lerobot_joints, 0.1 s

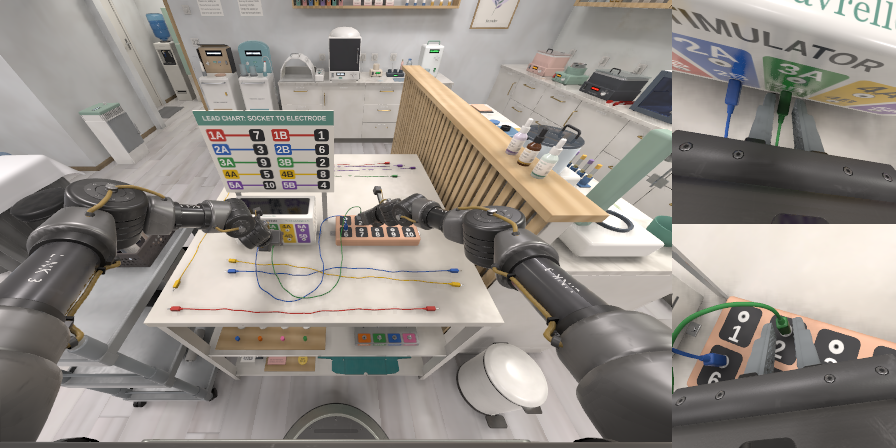R joints 73 12 -107 44 -17 -2 -85, 799 -107 70, 64 37 -67, 50 -86 0, 21. L joints 84 25 -122 80 -35 -27 -38, 681 237 48, 55 0 -84, 0 -100 0, 21. Torso joints 855. Base. Head 0 45. Camera 131 0 693, 71 0 -71, 0 -100 0
{"right_j1.pos": 73.1, "right_j2.pos": 11.9, "right_j3.pos": -106.6, "right_j4.pos": 44.4, "right_j5.pos": -16.6, "right_j6.pos": -2.4, "right_j7.pos": -84.9, "right_grip.pos": 19, "left_j1.pos": 84.1, "left_j2.pos": 25.5, "left_j3.pos": -122.0, "left_j4.pos": 80.1, "left_j5.pos": -35.2, "left_j6.pos": -27.0, "left_j7.pos": -38.4, "left_grip.pos": 19, "t1.pos": 855.0, "forward.pos": 0.0, "left.pos": 0.0, "turn_left.pos": 0.0, "pan.pos": 0.0, "tilt.pos": 45.1}

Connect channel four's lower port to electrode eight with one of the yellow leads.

{"right_j1.pos": 74.0, "right_j2.pos": 14.9, "right_j3.pos": -106.4, "right_j4.pos": 50.3, "right_j5.pos": -16.9, "right_j6.pos": -5.2, "right_j7.pos": -84.4, "right_grip.pos": 19, "left_j1.pos": 85.1, "left_j2.pos": 26.3, "left_j3.pos": -121.7, "left_j4.pos": 82.6, "left_j5.pos": -36.4, "left_j6.pos": -28.0, "left_j7.pos": -37.4, "left_grip.pos": 24, "t1.pos": 855.1, "forward.pos": 0.0, "left.pos": 0.0, "turn_left.pos": 0.0, "pan.pos": 0.1, "tilt.pos": 45.1}
